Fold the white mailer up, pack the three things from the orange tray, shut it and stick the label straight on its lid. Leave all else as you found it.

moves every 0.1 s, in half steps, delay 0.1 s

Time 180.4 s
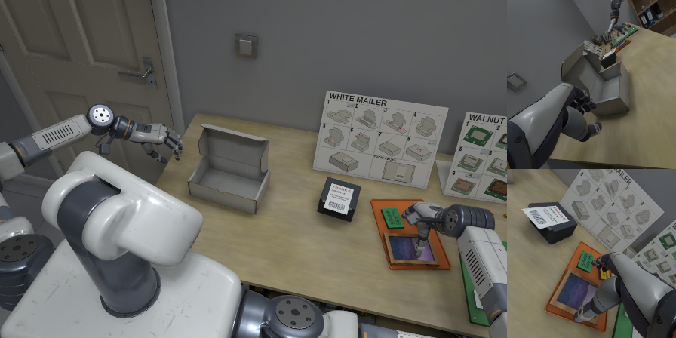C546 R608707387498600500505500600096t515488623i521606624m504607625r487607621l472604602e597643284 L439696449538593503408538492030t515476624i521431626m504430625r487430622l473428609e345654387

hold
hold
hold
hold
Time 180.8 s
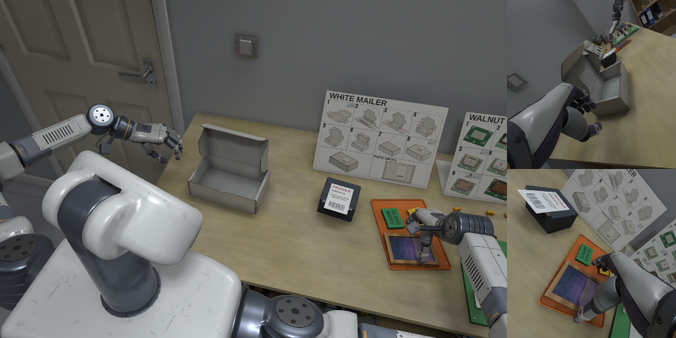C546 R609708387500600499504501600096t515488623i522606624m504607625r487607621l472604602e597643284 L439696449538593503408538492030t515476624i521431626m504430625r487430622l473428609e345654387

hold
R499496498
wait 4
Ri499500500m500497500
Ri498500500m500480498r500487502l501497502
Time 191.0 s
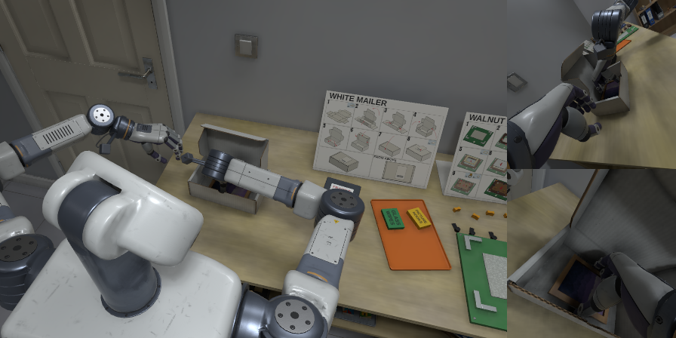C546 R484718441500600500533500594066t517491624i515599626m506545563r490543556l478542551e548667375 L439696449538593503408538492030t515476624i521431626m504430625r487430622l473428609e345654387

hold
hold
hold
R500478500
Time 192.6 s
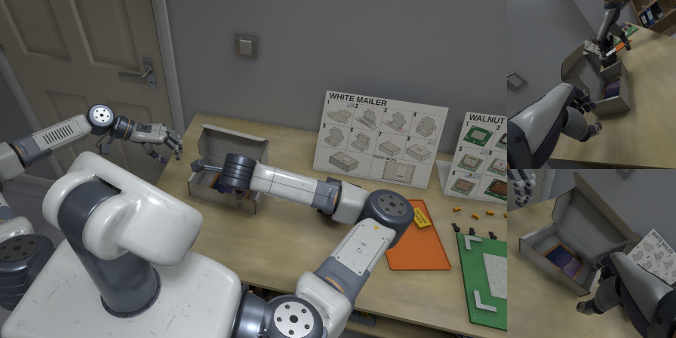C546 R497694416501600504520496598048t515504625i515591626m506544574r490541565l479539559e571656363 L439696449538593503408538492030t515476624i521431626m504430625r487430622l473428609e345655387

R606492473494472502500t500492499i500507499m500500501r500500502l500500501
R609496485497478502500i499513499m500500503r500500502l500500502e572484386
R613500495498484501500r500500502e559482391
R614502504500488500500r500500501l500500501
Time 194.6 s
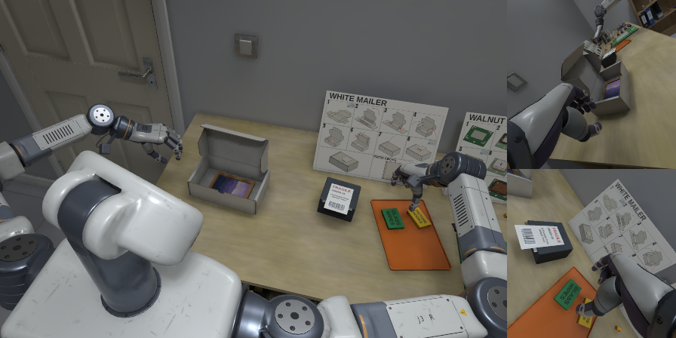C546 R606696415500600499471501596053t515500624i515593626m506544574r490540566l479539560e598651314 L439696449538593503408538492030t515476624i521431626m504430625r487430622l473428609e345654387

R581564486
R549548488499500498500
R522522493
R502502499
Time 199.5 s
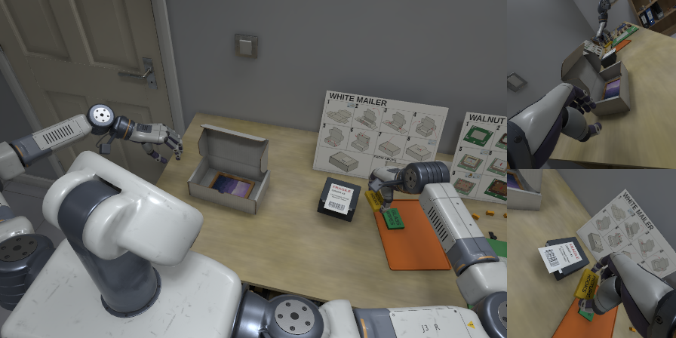C546 R582695411501600500482500598039t515510624i515585625m506545563r490543556l478542550e599649306 L439696449538593503408538492030t515476624i521431626m504430625r487430622l473428609e345654387

R389496493499510503500
R387496494501510502500
R387496494500510500500e495504544
R387496494500510500500e490504556
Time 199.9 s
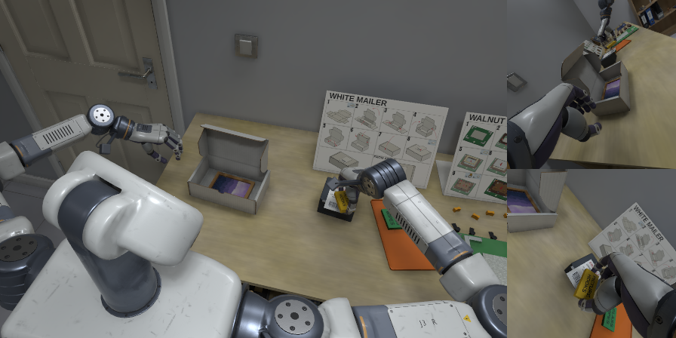C546 R560694409500600500489500599039t515510624i515585625m506545563r490543556l478542550e598650310 L439696449537593503408538492030t515476624i521431626m504430625r487430622l473428609e345654387

R390496494498510501500e485506566
R387496494498510501500e480512577
R387496494500510500500e476514582
R386498496500508500500e466514592
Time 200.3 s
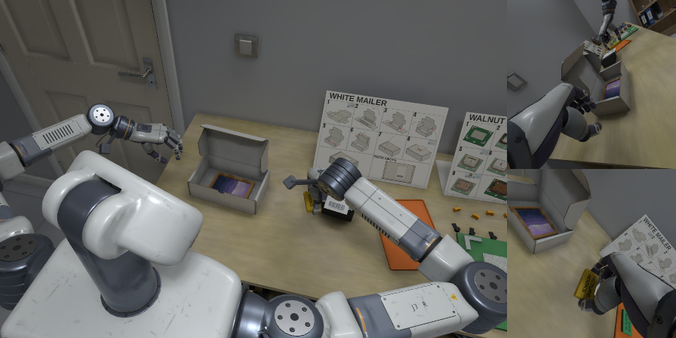C546 R538694408500600500496500600039t515510624i515585625m506545563r490543556l478542550e596651323 L439696449537593503408538492030t515476624i521431626m504430625r487430622l473428609e345654387

R387498501501510502500e458512598
R390500510500514500500
R394500523500520500500
R396504533500524500500
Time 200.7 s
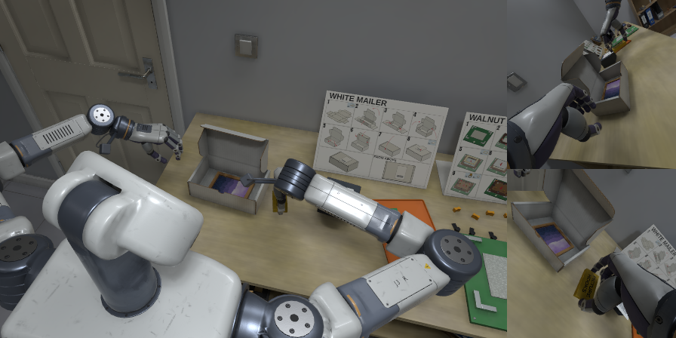C546 R514693409500600500505500600039t515510624i515585625m506545563r490543556l478542550e584655348 L439696449537593503408538492030t515476624i521431626m504430625r487430622l473428609e345654387

R396506542500526500500e405508612
R399508546500526500500
R401508549500526500500t502512499
R414512555500524500500
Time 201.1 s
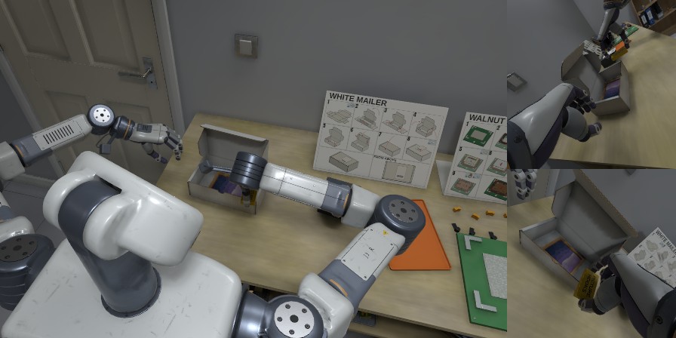C546 R496694416500600500520500598039t515510624i515585625m506545563r490543556l478542550e569656364 L439696449537593503408538492030t515476624i521431626m504430625r487430622l473428609e345654387

R435516565500520500500
R464524582500512500500
R490530589e462500519
R504542578
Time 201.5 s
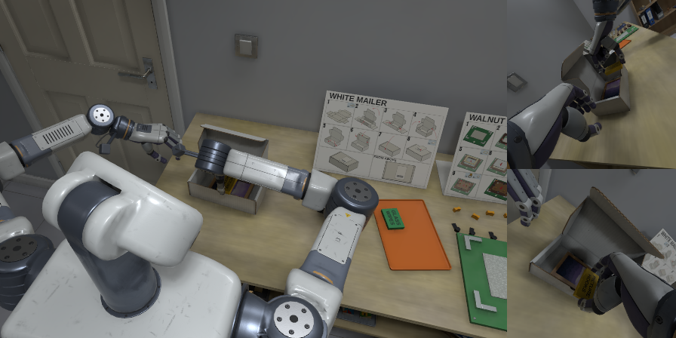C546 R482698431500600499534501594039t516511624i515585625m506545563r490543556l478542550e550658376 L439696449538593503408538492030t515476624i521431626m504430625r487430622l473428609e345654387

R508550557503500501500
R506560527
R504562510
R503552501
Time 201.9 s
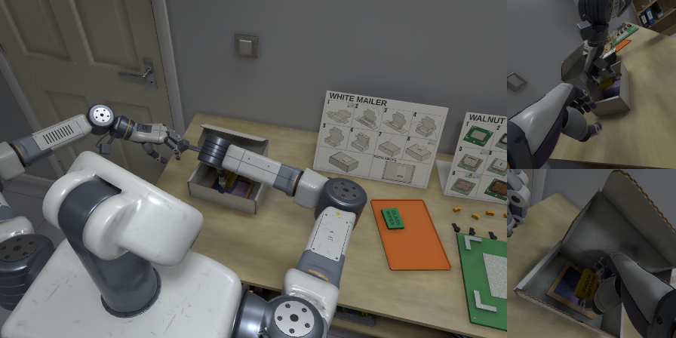C546 R483707440500600500534500594039t516511624i515585625m506545563r490543556l478542550e548661377 L439696449538593503408538492030t515476624i521431626m504430625r487430622l473428609e345654387

R502536499
R502518499
R500506500t499509500i500492500
Rt500503500i500497500
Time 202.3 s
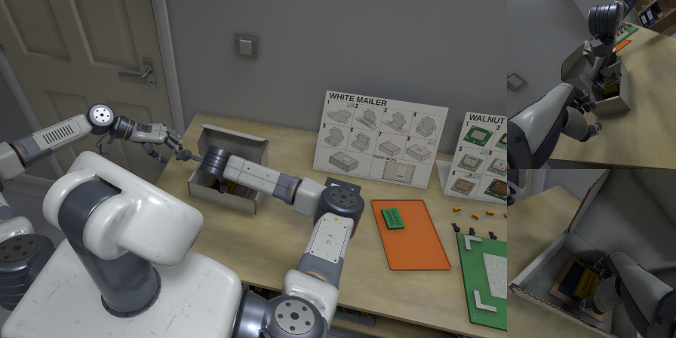C546 R483715440500600500534500594039t516511624i515585625m506545563r490543556l478542550e548665376 L439696449538593503408538492030t515476624i521431626m504430625r487430622l473428609e345654387

Rt500499500i500501500
Rt500497500i500503500
Rt500495500i500504500
hold
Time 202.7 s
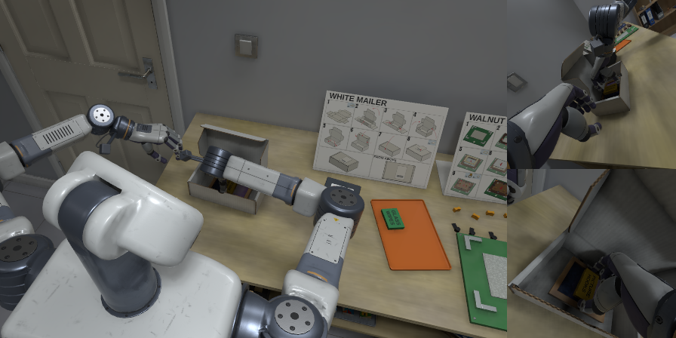C546 R483715440500600500534500594044t516507625i515588625m506545563r490543556l478542550e548665376 L439696449538593503408538492030t515476624i521431626m504430625r487430622l473428609e345654387

Rm500499503r500498502l500499502
Rm500499507r500497504l501498505
Rt499499500m500498507r500498507l500499504
Rm500500506l501499506
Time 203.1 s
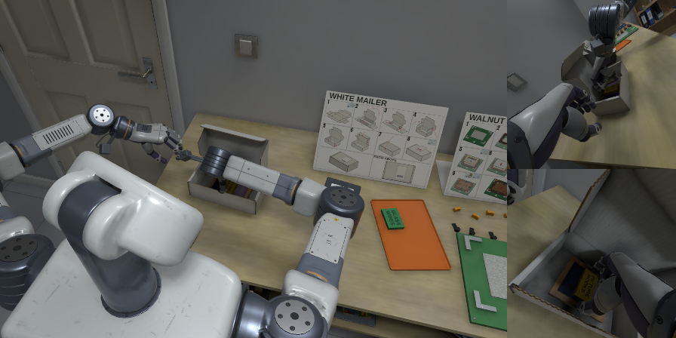C546 R483715440500600500533500594047t516505625i515589625m506543567r490541559l478540554e548665376 L439696449538593503408538492030t515476624i521431626m504430625r487430622l473428609e345654387

Rm500500505r500500503
Rr500500502l501499504
Rr500500502
Rr500500502
R500486500m500500501r500500502
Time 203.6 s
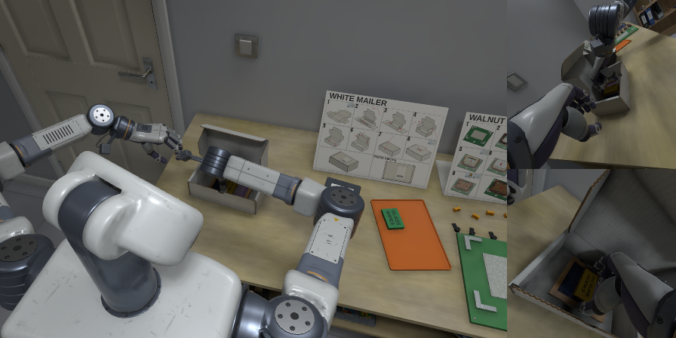C546 R483715440500600500533500594047t515504625i515589625m506543573r490541564l479539559e548665376 L439696449538593503408538492030t515476624i521431626m504430625r487430622l473428609e345654387

R499458498503500498500
R500434493508500497500t500494500i500506500e504466507
R499420484510502496500e510458505
R503430460508502497500e518468498
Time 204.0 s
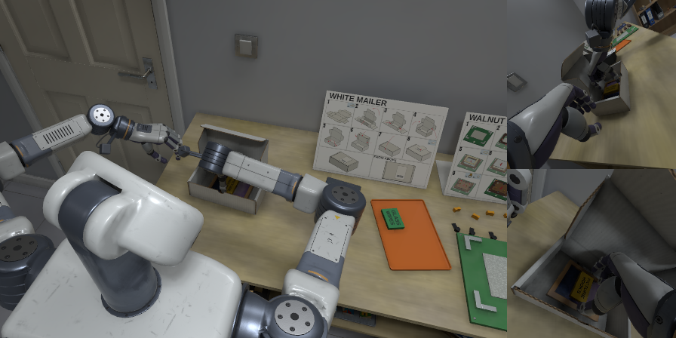C546 R483708440501600502533497594049t515503625i515591625m506543574r490541566l479539559e548662376 L439696449538593503408538492030t515476624i521431626m504430625r487430622l473428609e345654387

R504450429e531478490
R518470408502496499500
R535478409497494499500
R558480423496488500500
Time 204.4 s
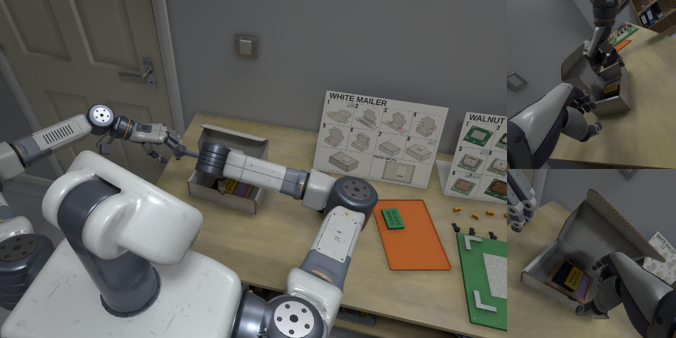C546 R484697428502600507533493594056t515498625i515595625m506543574r490541566l479539559e554657374 L439696449538593503408538492030t515476624i521431626m504430625r487430622l473428609e345654387

R579484438494482502500
R595488449491478501500
R602488456491476501500e603482404
R604490467491478501500e595482397
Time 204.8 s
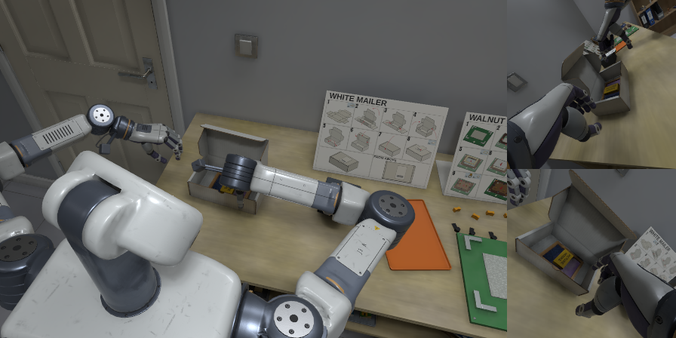C546 R498694415501600504523496597056t515498625i515595625m506543574r490541566l479539559e571656363 L439696449538593503408538492030t515476624i521431626m504430625r487430622l473428609e345654387

R605494476494482502500e585486391
R608500488497488502500e570488394
R610502499498490501500
R613504506500492500500
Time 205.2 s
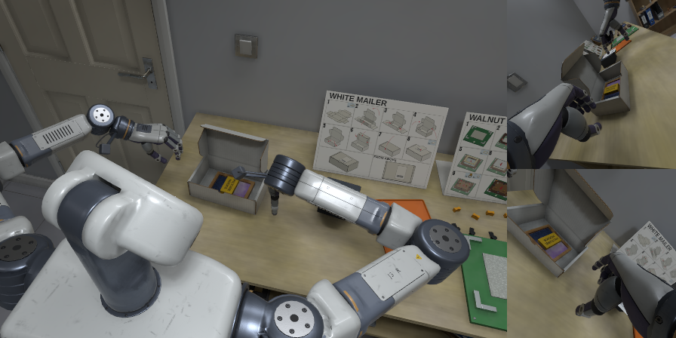C546 R521692410500600500510500599056t515498625i515595625m506543574r490541566l479539559e590653337 L439696449538593503408538492030t515476624i521431626m504430625r487430622l473428609e345654387

R614504508500492500500
R612506509500494500500
R612506509500494500500
R615506510500494500500
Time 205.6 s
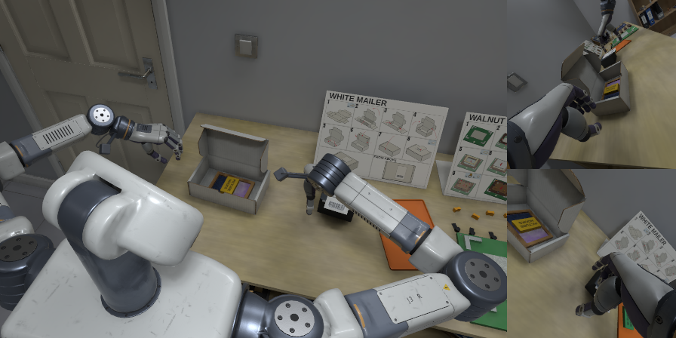C546 R541693411500600500505501600056t515498625i515595625m506543574r490541566l479539559e595652325 L439696449538593503408538492030t515476624i521431626m504430625r487430622l473428609e345654387

R615504510502492499500
R612506509502492499500
R612506509500492500500
R614506511500494500500e504490473
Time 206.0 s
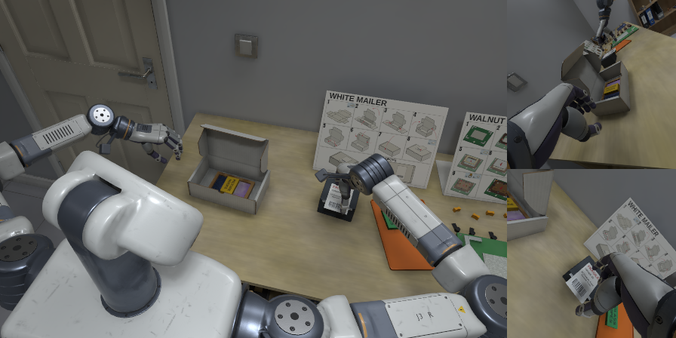C546 R566694413500600500500500600056t515498625i515595625m506543574r490541566l479539559e598650312 L439696449538593503408538492030t515476624i521431626m504430625r487430622l473428609e345654387

R614506511500494500500e503490479
R609512507502494499500
R603524501501494497500
R596544494499496498500
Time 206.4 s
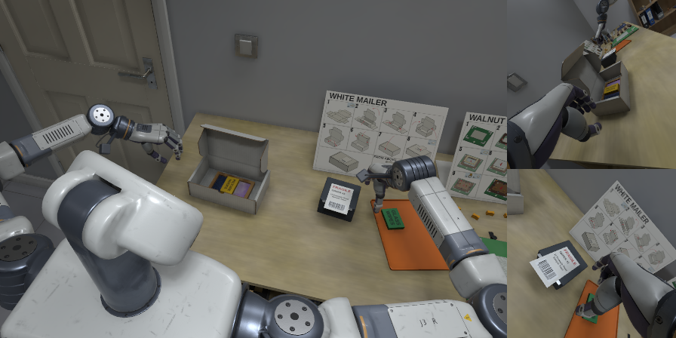C546 R587696415500600500495500600056t515498625i515595625m506543574r490541566l479539559e598649309 L439696449538593503408538492030t515476624i521431626m504430625r487430622l473428609e345654387

R587562487
R562558486
R532534491
R511510498502500499500
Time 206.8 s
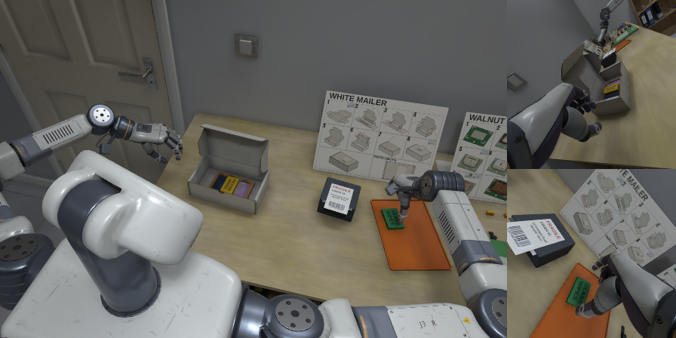C546 R602706413500600499494501600056t515498625i515595625m506543574r490541566l479539559e598651308 L439696449538593503408538492030t515476624i521431626m504430625r487430622l473428609e345654387

hold
hold
R498518501
R497536502t500501500i500499500
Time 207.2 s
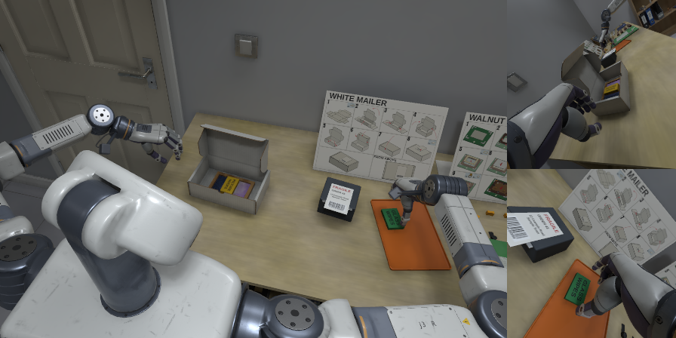C546 R603707413500600500494500600056t515498625i515595625m506543574r490541566l479539559e598652308 L439696449538593503408538492030t515476624i521431626m504430625r487430622l473428609e345654387

R497546502500498500500t500504501i500495501m500500499r500500499
R498540501t500503500i500498500m500501500r500499500
R500534500t500503500i500496500m500500499
R500530500t500506500i500493500m500500497r500500498l500501498
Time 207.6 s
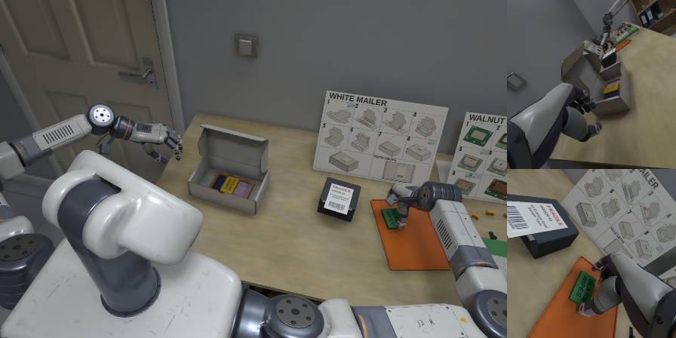C546 R603715413500600500493500600052t515501625i515592626m506544574r490540566l479539559e598654309 L439696449538593503408538492030t515476624i521431626m504430625r487430622l473428609e345654387

R500518500t500500499i500499500m500500501r500501500l500501500
R500508500t500498500i500503500m500500501r500500501l500500501
hold
Rt500505500i500497500
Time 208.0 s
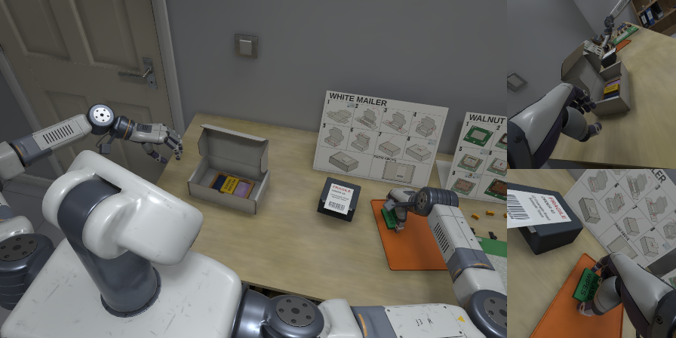C546 R603718413500600500493500600051t515502625i515591626m506543574r490540566l479539560e598655309 L439696449538593503408538492030t515476624i521431626m504430625r487430622l473428609e345654387

Rt500504500i500497500
Ri500497500
Rt500503500i500497500
Rt500503500
Ri500496500
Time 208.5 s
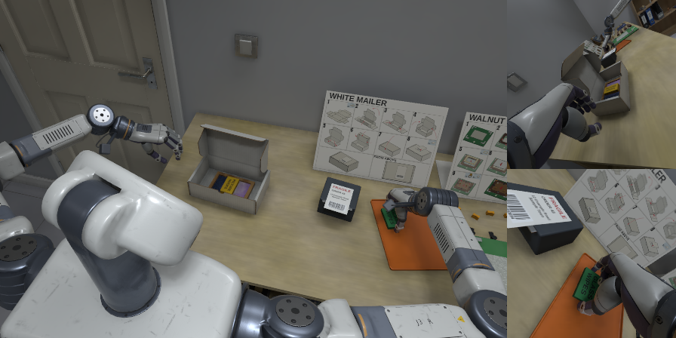C546 R603718413500600500493500600045t515506625i515588626m506543574r490540566l479539560e598655309 L439696449538593503408538492030t515476624i521431626m504430625r487430622l473428609e345654387

Rt500499500i501500500
Rt500504500i501495500m500500499r500500499l500500499
Rt500509500i501491500m500500497r500500497l501500497
Rt500512500i500489500
Rm500500497r500500497
Rt501512500i501488500m500500497r500500497l501500497
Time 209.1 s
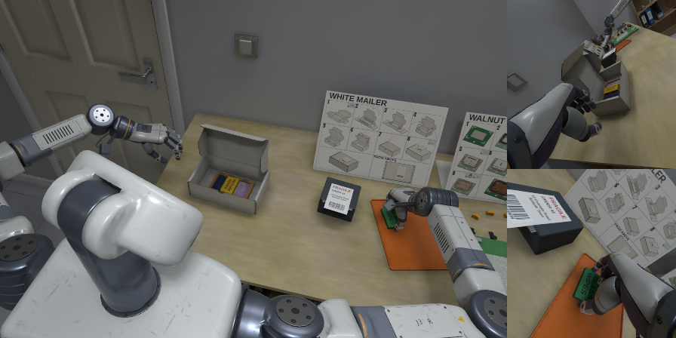C546 R603718413500600500493500600043t515507625i515586625m506544572r490540564l479539558e598655309 L439696449538593503408538492030t515476624i521431626m504430625r487430622l473428609e345654387

Ri501488500m500500497r500500497
Rm500500497r500500497
Rt501512499m500500497r500500497l500500498
hold
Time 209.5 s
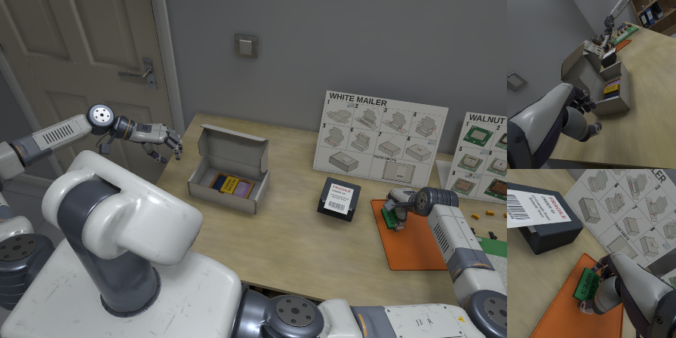C546 R603718413500600500493500600042t515508625i515586626m506544568r490540560l479539555e598655309 L439696449538593503408538492030t515476624i521431626m504430625r487430622l473428609e345654387

R500500500m500500497r500501497l500500498
R500496500
R498482501
R498462501m500501498r499501499l500501499
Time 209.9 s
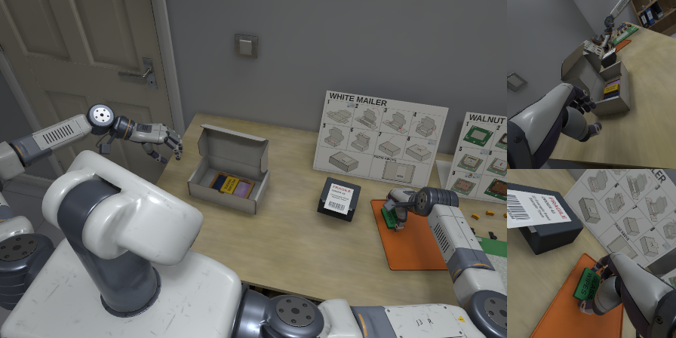C546 R603718413500600500493500600042t515508624i515586626m506544564r491540557l479539552e598655309 L439696449538593503408538492030t515476624i521431626m504430625r487430622l473428609e345654387

R498442501
R497426499
R487424499r500502499l500501499
R473432498500502500500
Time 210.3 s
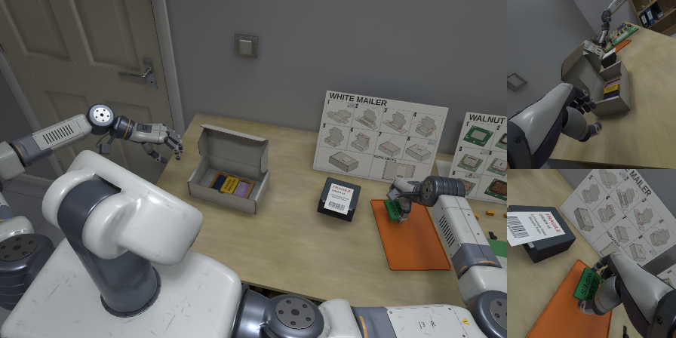C546 R602706413500600500493500600043t515508624i515586626m506545563r490541557l479540552e598652308 L439696449538593503408538492030t515476624i521431626m504430625r487430622l473428609e345654387

R448450497e503480493
R423468494498504501500
R403482493498506501500
R390490492500508500500
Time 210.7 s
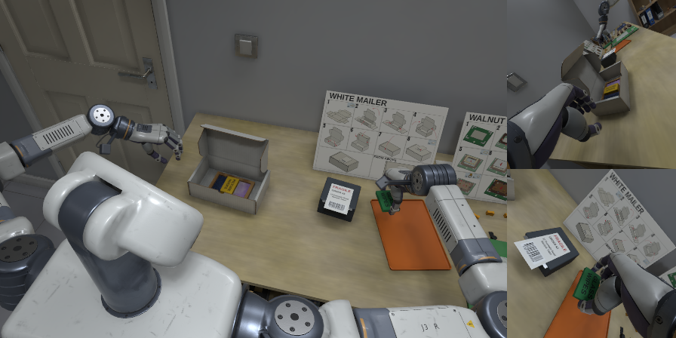C546 R591697412500600500495500600043t515508624i515586626m506545563r490543556l478541551e599649306 L439696449538593503408538492030t515476624i521431626m504430625r487430622l473428609e345654387

R389494493500508500500
R388494491500506500500
R386494492499506503500
R386494492499506503500
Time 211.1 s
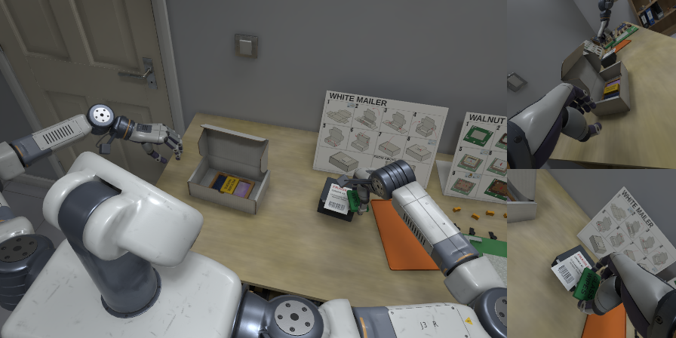C546 R569696410501600500500500600043t515508624i515586626m506545563r490543556l478541551e599649308 L439696449538593503408538492030t515476624i521431626m504430625r487430622l473428609e345654387

R386494492500506500500
R389494493500506500500e490502556
R389494493500506500500
R386494492498508501500
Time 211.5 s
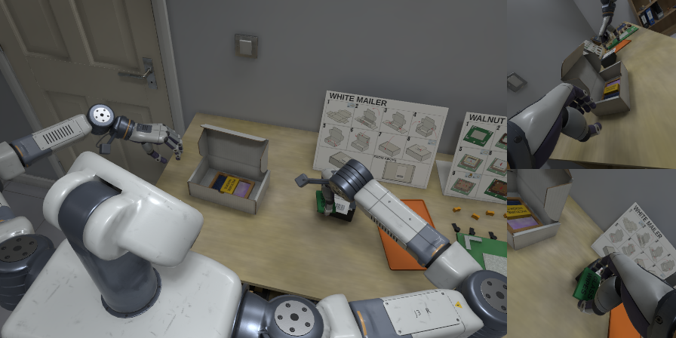C546 R544694409500600500505500600043t515508624i515586626m506545563r490543556l478541551e597651320 L439696449537593503408538492030t515476624i521431626m504430625r487430622l473428609e345654387

R389496493498508501500
R387494494500506500500
R388496500500506500500
R389498509500510500500
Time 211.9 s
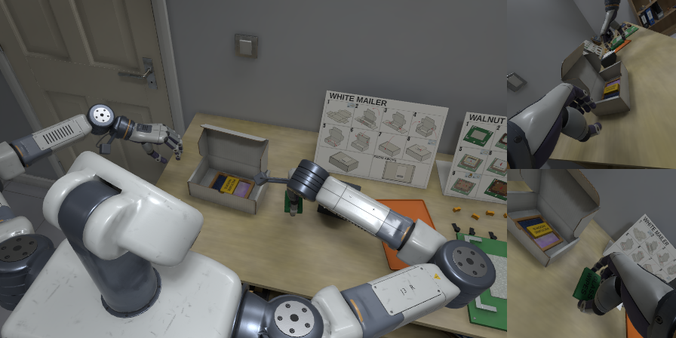C546 R525693407500600500509500600043t515508624i515586626m506545563r490543556l478541551e592653333 L439696449537593503408538492030t515476624i521431626m504430625r487430622l473428609e345654387

R394502520498514501500e430508611
R394506532500516500500e417506612
R398508541500518500500e410506605
R396510545500518500500
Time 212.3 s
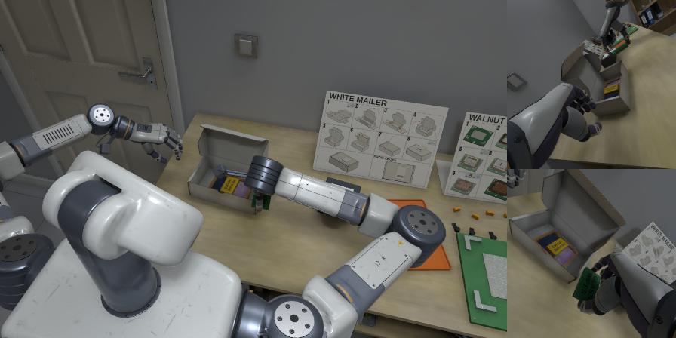C546 R504694412500600500519500598043t515508624i515586626m506545563r490543556l478541551e579655354 L439696449537593503408538492030t515476624i521431626m504430625r487430622l473428609e345654387

R402510551500520500500
R408512553500520500500
R431518563500516500500
R458524579
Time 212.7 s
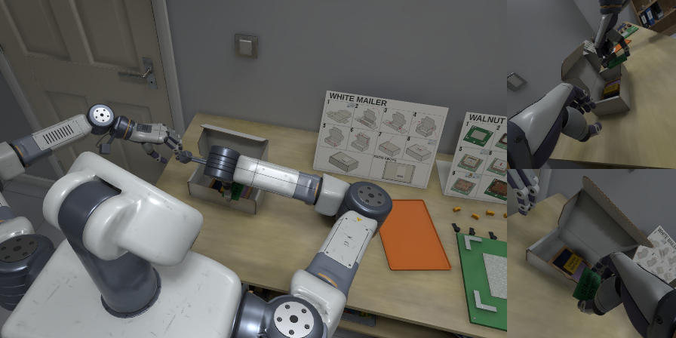C546 R484697424500600499533501595043t515508624i515586626m506545563r490543556l478541551e555658374 L439696449537593503408538492030t515476624i521431626m504430625r487430622l473428609e345654387

R485530585e458504520
R503538586e476502511
R509546566e486510504
R506558536
